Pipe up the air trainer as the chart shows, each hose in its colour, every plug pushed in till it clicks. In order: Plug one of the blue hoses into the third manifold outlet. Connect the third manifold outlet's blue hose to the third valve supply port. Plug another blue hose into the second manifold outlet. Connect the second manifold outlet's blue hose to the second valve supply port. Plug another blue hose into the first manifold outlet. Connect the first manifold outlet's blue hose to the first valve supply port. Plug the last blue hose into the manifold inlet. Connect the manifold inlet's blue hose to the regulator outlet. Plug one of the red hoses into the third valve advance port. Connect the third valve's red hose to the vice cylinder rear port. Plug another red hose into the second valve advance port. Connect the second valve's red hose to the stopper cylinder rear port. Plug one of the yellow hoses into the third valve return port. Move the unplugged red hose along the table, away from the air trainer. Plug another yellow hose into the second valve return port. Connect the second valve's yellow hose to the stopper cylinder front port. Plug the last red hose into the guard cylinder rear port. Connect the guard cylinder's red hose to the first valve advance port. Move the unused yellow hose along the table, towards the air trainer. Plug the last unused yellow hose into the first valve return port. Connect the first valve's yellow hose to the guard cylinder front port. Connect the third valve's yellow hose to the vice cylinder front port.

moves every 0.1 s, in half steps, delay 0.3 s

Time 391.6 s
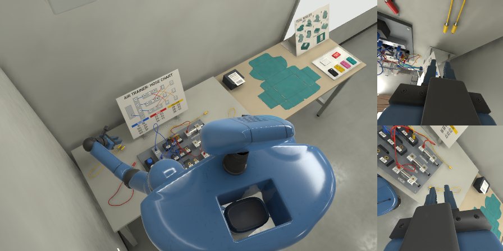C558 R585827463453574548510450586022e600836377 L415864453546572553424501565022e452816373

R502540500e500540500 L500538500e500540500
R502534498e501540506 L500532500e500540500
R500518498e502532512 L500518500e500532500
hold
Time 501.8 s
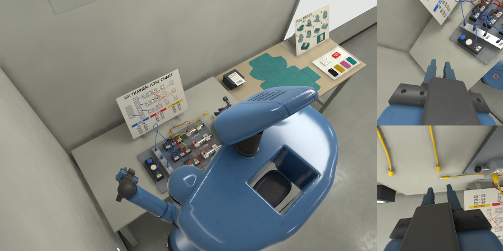C558 R569873516454574549428501431033e594829407 L442819385482574565581549467022e510829331

R500532500
R500516500
R502506500
hold
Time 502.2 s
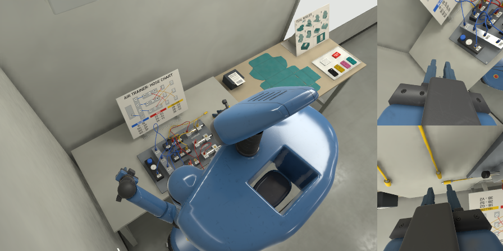C558 R567882517454572552425500434033e594829407 L442819385482574565581549467022e510829331

hold
hold
hold
R498502498502498502490
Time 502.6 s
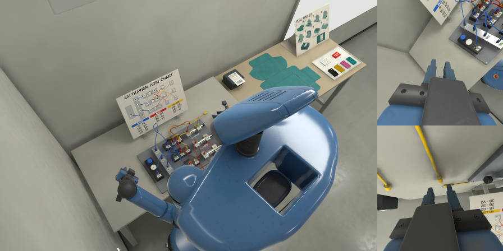C558 R568884517454572552425500434033e594829408 L442819385482574565581549467022e510829331

R498506498507498507500
R498508498510498510500
R496508499510498510500
R498506500510498508500
R500508500507498507500
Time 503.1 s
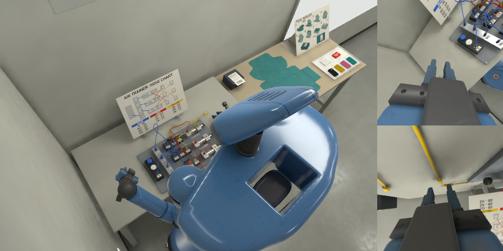C558 R567885517451569554426500433033e594829407 L442819385482574565581549467022e510829331

R500510498505498505500
R498510498502500502500
R500510500
R500512500
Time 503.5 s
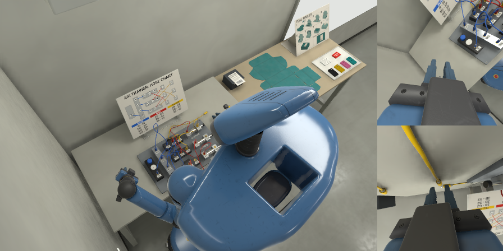C558 R567887517446562557427500432023e594829406 L442819385482574565581549467022e510829331

R500510500
R500508500
hold
hold
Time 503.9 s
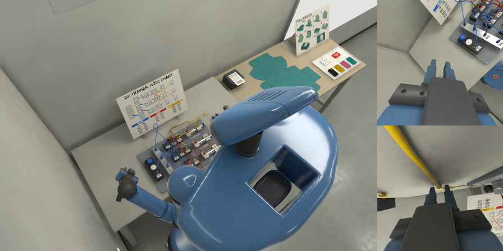C558 R567889517446562558427500432023e594829407 L442819385482574565581549467022e510829331

R500498500500500500477
hold
hold
hold
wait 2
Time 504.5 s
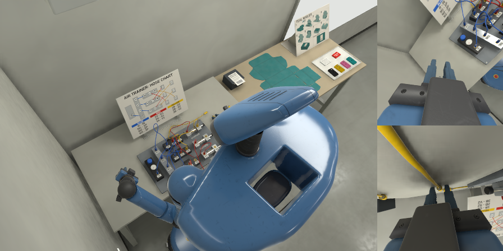C558 R567890517446562558427500432023e594829407 L442819385482574565581549467022e510829331

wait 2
R502490500
R502476498
R503462495
R503450493501496496500
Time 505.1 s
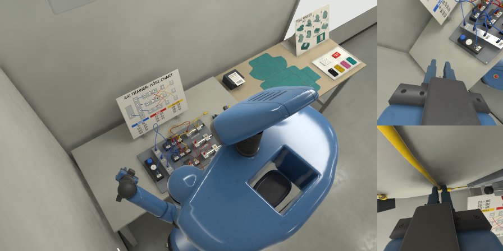C558 R567890517446562558427500432011e594829407 L442819385482574565581549467022e510829331

R504444491512482475500
R504444489521470451500
R504446487524466443500
R506448487524468444500
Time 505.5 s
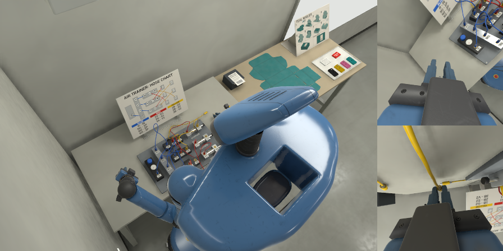C558 R567882516447562557427501431011e594829404 L442819385482574565581549467022e510829331

R506446487524470446500
R503444485523472449500
R501440484524472453500
R501438482525472452500
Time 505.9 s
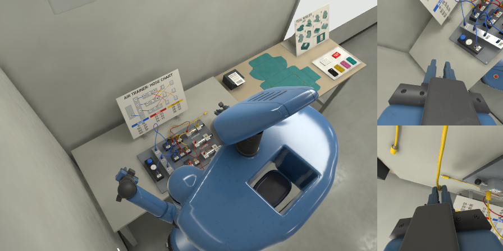C558 R568870513460571558454538420011e594829400 L442819385482574565581549467022e510829331

R498434478527472452500
R495432474527470452500
R488432470525468452500
R483436465524468453500
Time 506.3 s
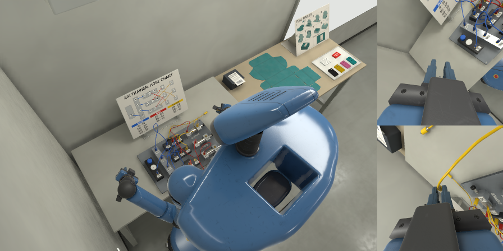C558 R569857509475573564491564424012e595829394 L442819385482574565581549467022e510829331

R473446456524466455500
R464454452524464457500
R458468449524462457500
R451482446524460457500
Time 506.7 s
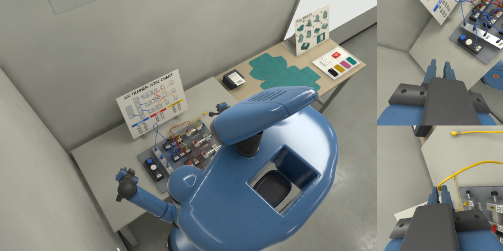C558 R567842503485566573534573441012e599828387 L442819385482574565581549467022e510829331

R449492447525460459500
R447500449525458459500
R449506447525456461500
R451508444525454463500
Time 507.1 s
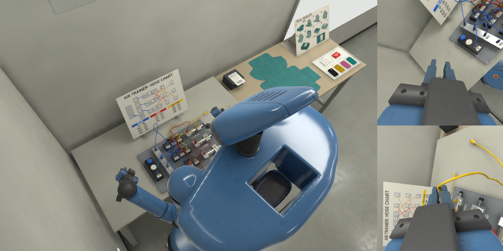C558 R557835491484557580571563469012e608826380 L442819384482574565581549467022e510829331

R452510440523454463500
R453514434521452463500
R455518427520450466500
R457522417514448467500
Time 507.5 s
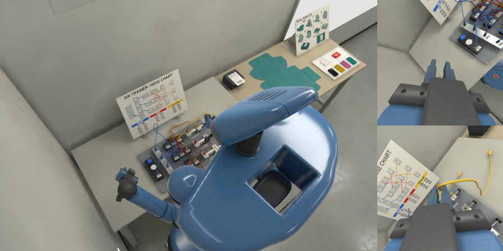C558 R546835479473548583592539507012e621822378 L442819385482574565581549467022e510829331

R463530403505450464500
R471540393497454464500
R480556394481460465500
R485572401465468466500
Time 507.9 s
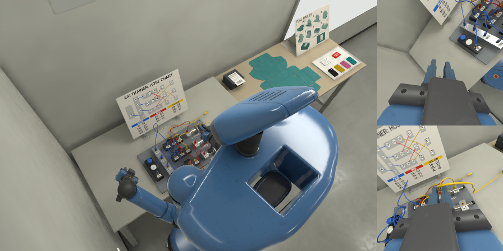C558 R536839463455546577588510546012e634818382 L442819385482574565581549467022e510829331

R490582416462476471500
R496584436467482478500
R500578455481490487500
R501568473
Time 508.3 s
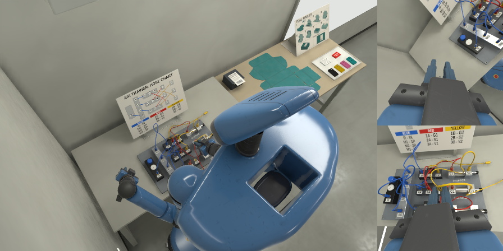C558 R531851440449566555571496571012e639817394 L442819385482574565581549467022e510829331

R501554485
R502540491498500500500
R503524493
R501512496
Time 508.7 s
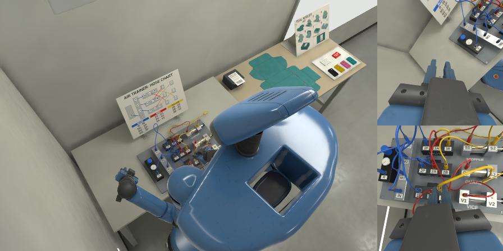C558 R530868430453578540564499577012e638818397 L442819384482574565581549467022e510829331

R500506498
hold
hold
hold
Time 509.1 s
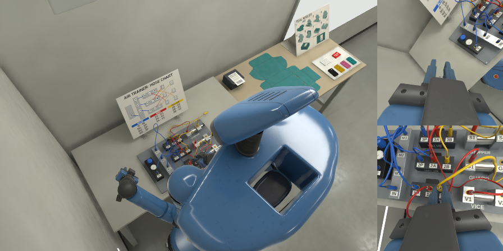C558 R531874429452579539564500577012e638818398 L442819385482574565581549467022e510829331

hold
R502504502500500502500
R502510502503500504500
R507508503
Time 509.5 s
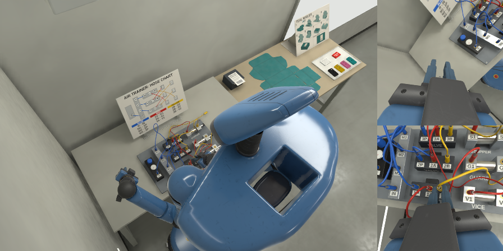C558 R531875429452579539564500577012e638818398 L442819385482574565581549467022e510829331

R509504506
R509500506
R509498504
R505498503
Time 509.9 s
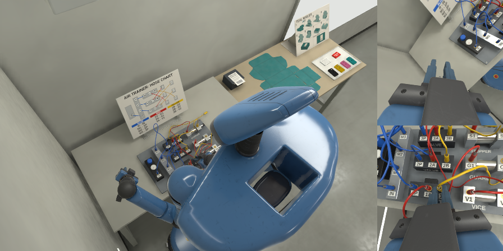C558 R532876429451577540564500577012e639818398 L442819385482574565581549467022e510829331

hold
hold
hold
hold
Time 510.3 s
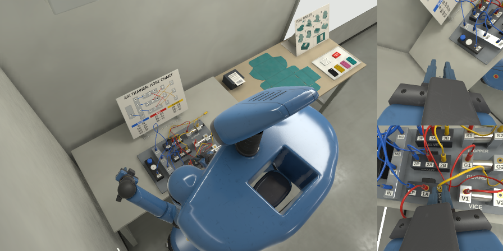C558 R533876430451577540564500577012e640817396 L442819385482574565581549467022e510829331

hold
R500504500
R500510500
R500514500
R500512500
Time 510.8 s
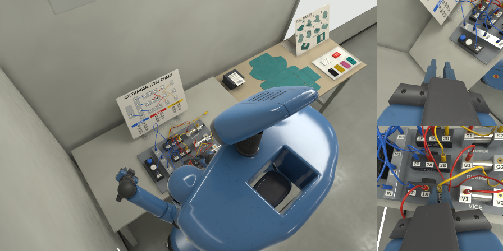C558 R533876430451577540564500577012e640817396 L442819385482574565581549467022e510829331

R502510500
hold
hold
hold
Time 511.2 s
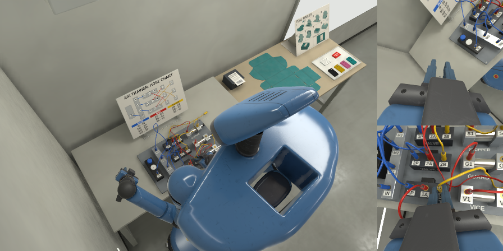C558 R533878430451577541564500577012e639817396 L442819384482574565581549467022e510829331

R504514499
R504522499
R506526499
R506526499
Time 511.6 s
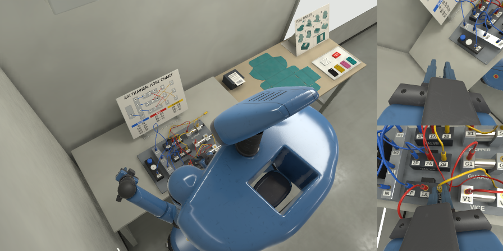C558 R533878430451577541564500577012e639817396 L442819384482574565581549467022e510829331

R502512502
R502500502
R502498502
hold
